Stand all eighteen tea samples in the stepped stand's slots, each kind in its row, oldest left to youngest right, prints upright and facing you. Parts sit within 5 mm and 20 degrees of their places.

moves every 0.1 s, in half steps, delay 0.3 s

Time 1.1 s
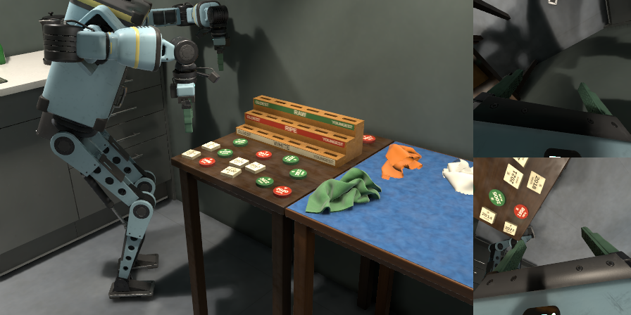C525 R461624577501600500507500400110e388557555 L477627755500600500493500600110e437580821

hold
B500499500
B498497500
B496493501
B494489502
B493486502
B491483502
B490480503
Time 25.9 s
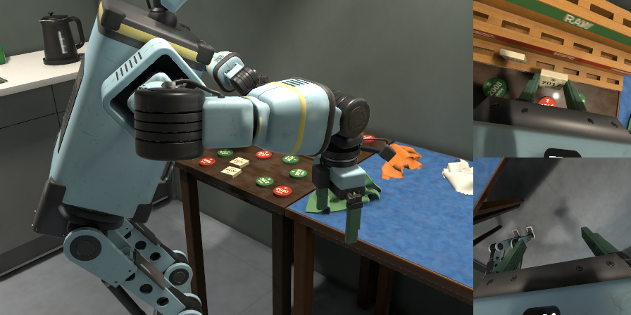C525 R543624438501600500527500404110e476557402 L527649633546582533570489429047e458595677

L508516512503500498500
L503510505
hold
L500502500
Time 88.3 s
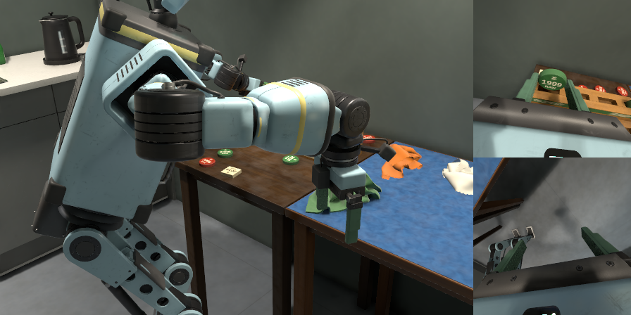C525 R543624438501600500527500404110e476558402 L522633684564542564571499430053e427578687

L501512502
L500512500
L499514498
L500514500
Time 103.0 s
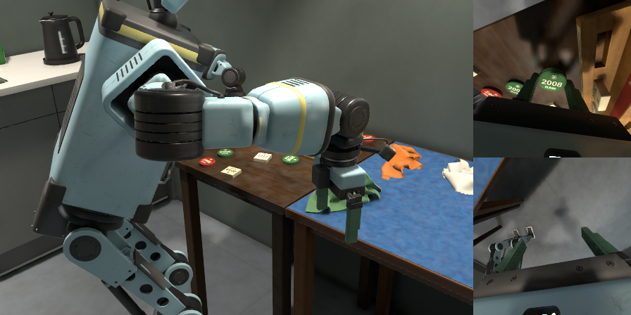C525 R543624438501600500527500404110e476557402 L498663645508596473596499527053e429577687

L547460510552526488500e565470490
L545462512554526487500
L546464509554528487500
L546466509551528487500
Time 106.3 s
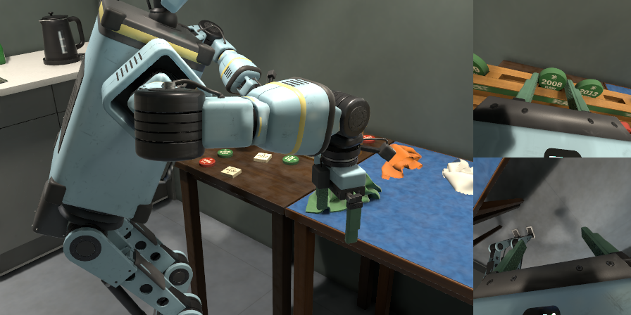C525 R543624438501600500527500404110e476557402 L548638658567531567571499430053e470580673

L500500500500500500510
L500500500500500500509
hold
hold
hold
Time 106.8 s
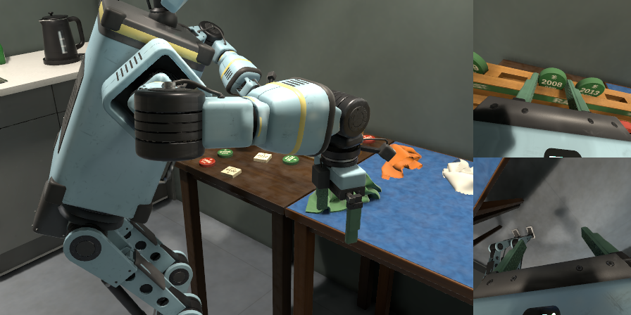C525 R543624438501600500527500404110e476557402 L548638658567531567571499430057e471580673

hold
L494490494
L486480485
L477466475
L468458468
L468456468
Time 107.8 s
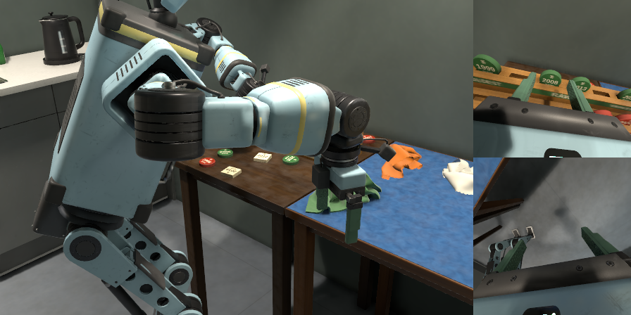C525 R543624438501600500527500404110e476557402 L542629652567531567571499429062e469577674

hold
hold
B501500495
B504497482
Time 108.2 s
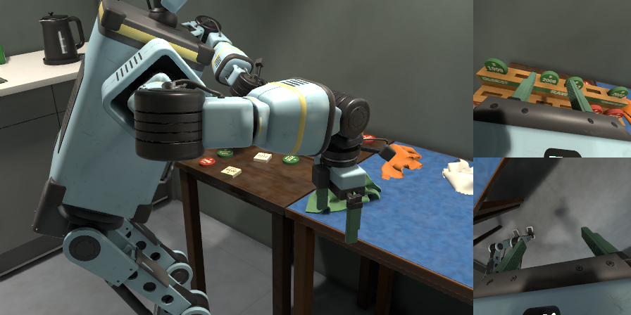C525 R543624438501600500527500404110e476557402 L538624648567531567571499429062e469576674

B507494464
B510491449
B513489440
B513489439
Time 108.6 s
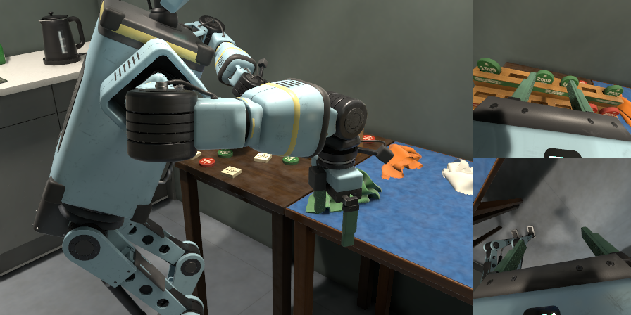C525 R540623434501600500523499403110e474557401 L543625644570531565568499427062e473576673

B512490444
B509492456
B505495474
hold
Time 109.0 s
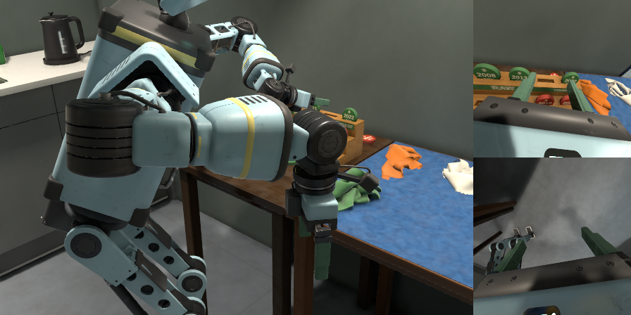C525 R527624413501600500506500400110e456557392 L566625619580531552555499416062e500576661

hold
hold
hold
hold
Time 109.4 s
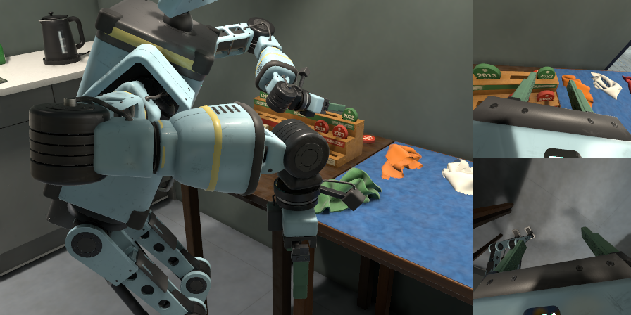C525 R520624405501600500499500400110e446557388 L573625608583531546549499413062e514576652

hold
hold
L511494510
L525488520498500504500
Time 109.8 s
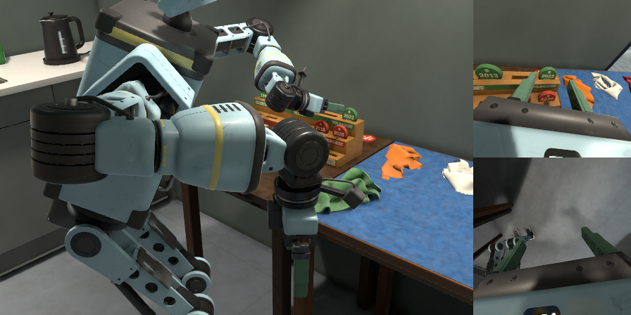C525 R520624405501600500499500400110e446557388 L573625608583531546549499413062e514576652

L542490537495500510500
L557500552490500518506
L569516563483500530500
L573532567476500541500
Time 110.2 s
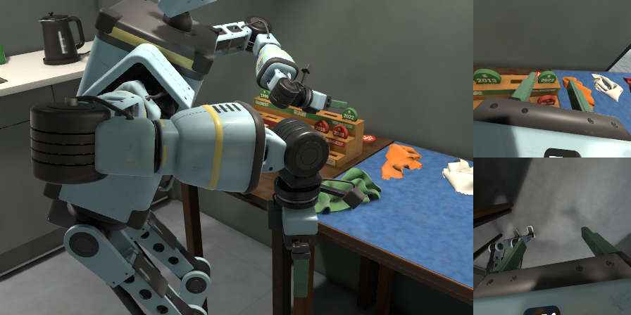C525 R520624405501600500499500400110e446557388 L577623611582533546549499413062e512574654

L570546562472500546500
L561554556472500549500
L552560548472502549500e522492479
L546562542471502547500e533504470
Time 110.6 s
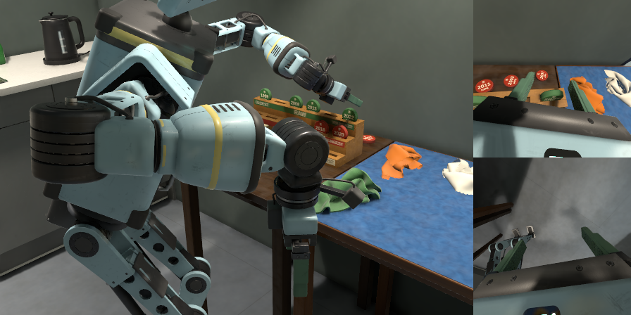C525 R520624405501600500499500400110e446557388 L592628625571558541550500413068e507571659

L540562536475500539500e540520463
L531564530480500532500e543532459
L529556527482500528500
L523562525486500526500
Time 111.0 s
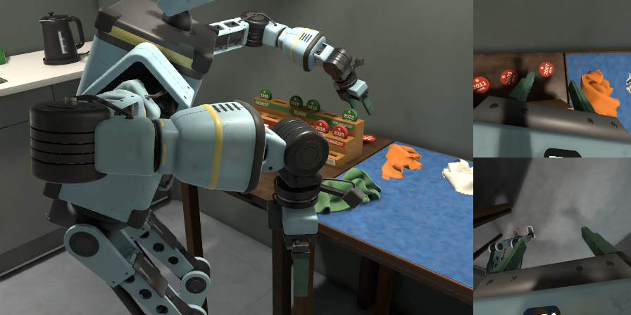C525 R520624405500600500499500400110e446557388 L603641635545585526550500413068e511570655

L522566524488500519500
L516558518493500511500
L509544511497500507500
L504528507
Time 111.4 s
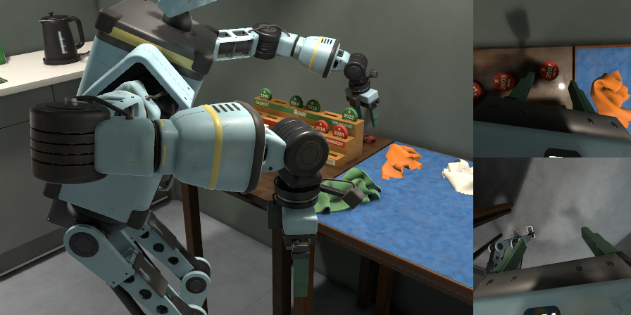C525 R520624405501600500499500400110e446557388 L609654640526595515550500413068e520579645

L502516503
hold
L501502502
hold
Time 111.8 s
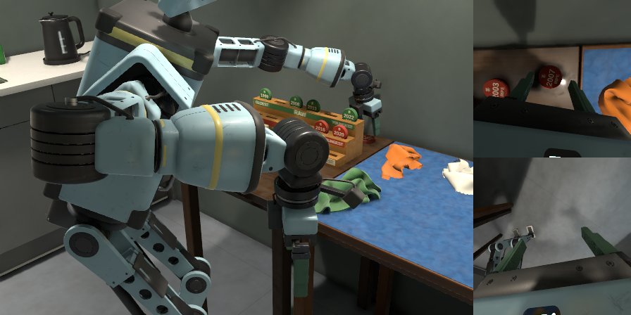C525 R520624405501600500499500400110e446557388 L611663642522597513550500413068e525587635

hold
hold
L498514501500502500500
L497526502
L497530499
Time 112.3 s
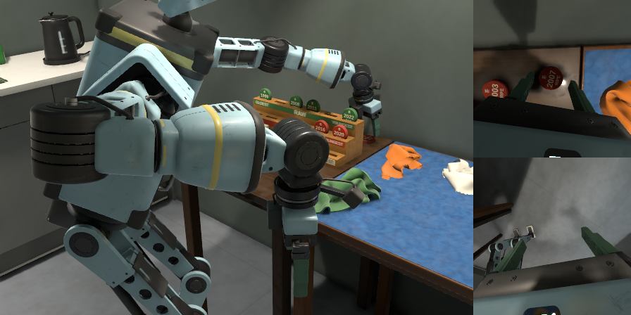C525 R520624405501600500499500400110e446557388 L611663642522597513550500413068e525588635

L500526500
L500520500
L500512500
L500506500
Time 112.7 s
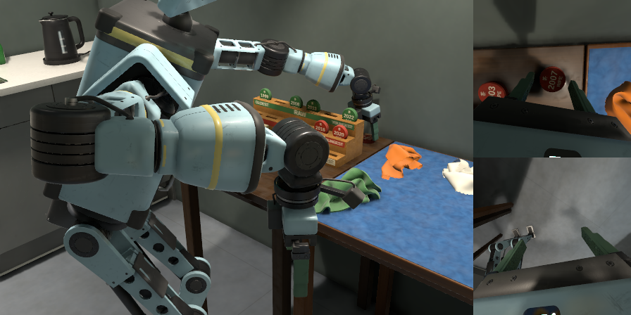C525 R520624405501600500499500400110e446557388 L610668643522597513549500413068e525590634

hold
hold
L502500499500500500474
hold
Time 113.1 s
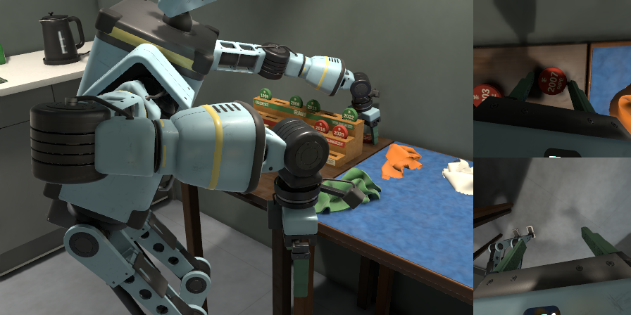C525 R520624405501600500499500400110e446557388 L611671643522597513549500413068e525593632

hold
hold
hold
hold
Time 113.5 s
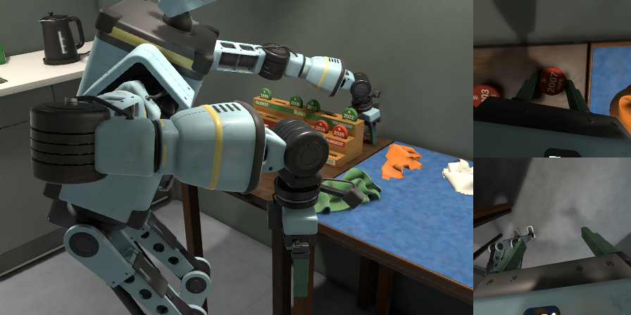C525 R520624405501600500499500400110e446557388 L611671643522597513549500413053e525593632

L498484501
L497466499
L495442496501502502500e489456531
L488424489501504502500e485442540
L479404478501508502500e474430552
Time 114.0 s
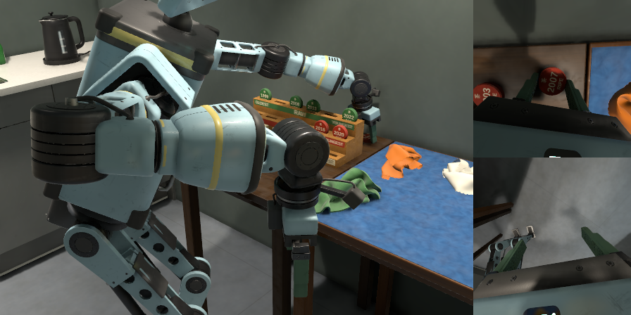C525 R520624405501600500499500400110e446557388 L611669643522597513549500413053e525592633

L468396468501514502500e469430555
L460394459504520502500e467436549
L453398452504522502500e465438541
L446406444504526502500
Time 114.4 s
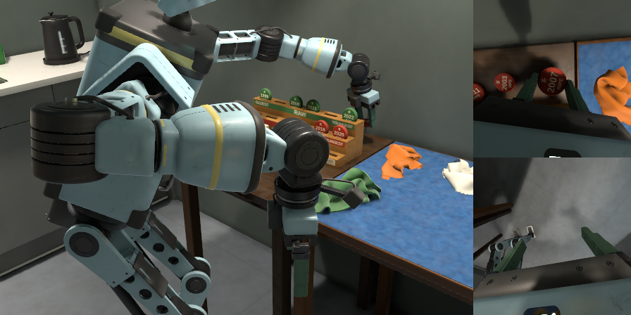C525 R520624405500600500499500400110e446557388 L607651639522597513545502411053e522580642

L439416437505530504500
L432432430505534504500
L427444423504534502500
L422466419502534503500
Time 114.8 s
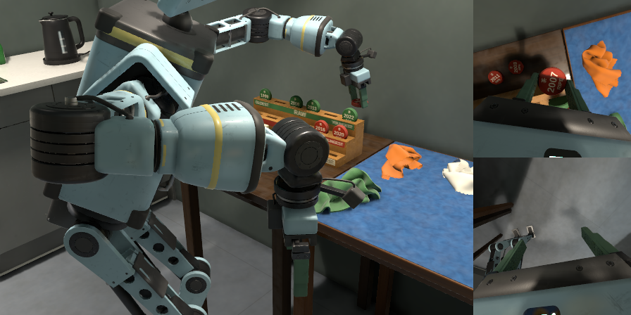C525 R520624405501600500499500400110e446557388 L596630629524596512528505404053e514567652

L419486414500536504500e481488512
L418514415499536503500e490494506
L420536416497534502500
L425558422495532503500
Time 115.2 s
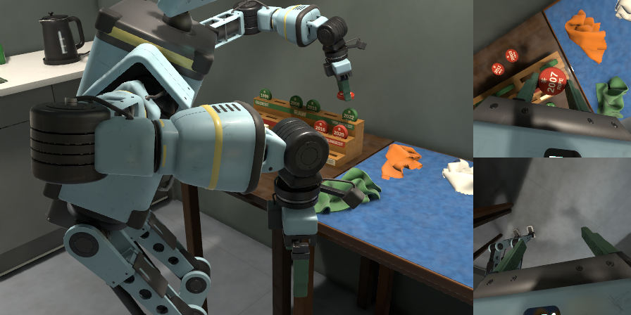C525 R520624405501600500499500400110e446557388 L580620612525596509503508400053e507561657

L431572428495530503500
L439586434495528503500
L445594440493526504500e519536488
L452602450492522503500e519542485
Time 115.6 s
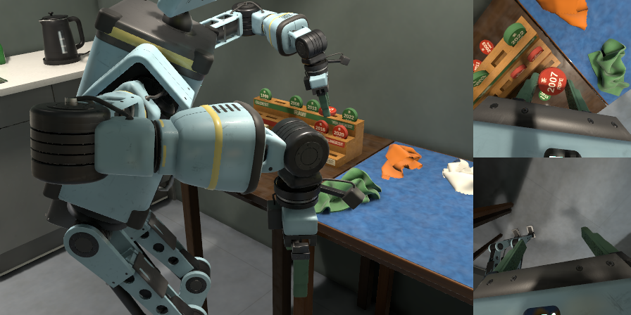C525 R520624405501600500499500400110e446557388 L563628596525597501479506402053e506562659

L457604459494516502500
L469594470496510500500
L480576480497506499500
L489556490498504501500
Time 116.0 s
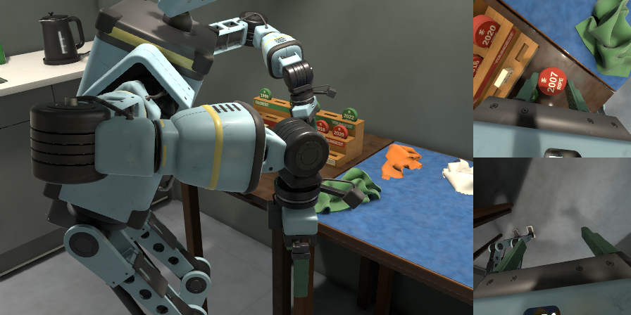C525 R520624405500600500499500400110e446557388 L551649584522597492462502408053e510570656

L495538496
L499522498
L498512501
L500504500
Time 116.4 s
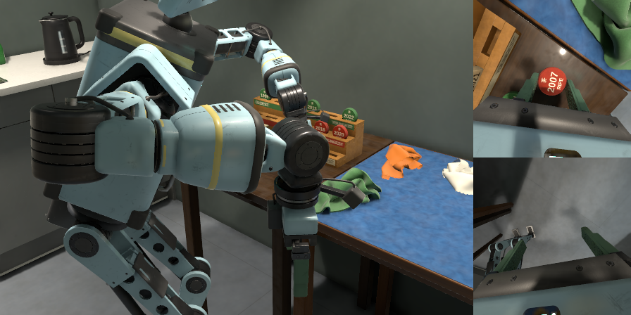C525 R520624405501600500499500400110e446557388 L547663580521597490458500409053e513580653

L500502500
hold
hold
hold
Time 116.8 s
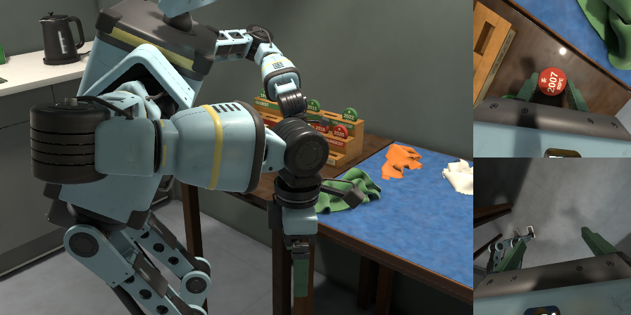C525 R520624405501600500499500400110e446557388 L547667580521597490458499409053e513582653

L498508501
L497516502
L498516501
L500512500
L500508500
L500506500
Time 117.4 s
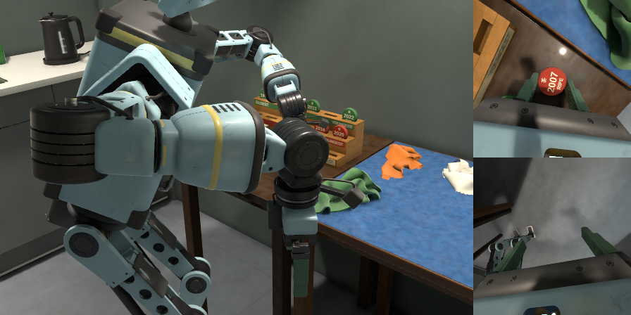C525 R520624405501600500499500400110e446557388 L547668580521597490458499409053e513583653

L500502500
hold
hold
L500500500500500500510
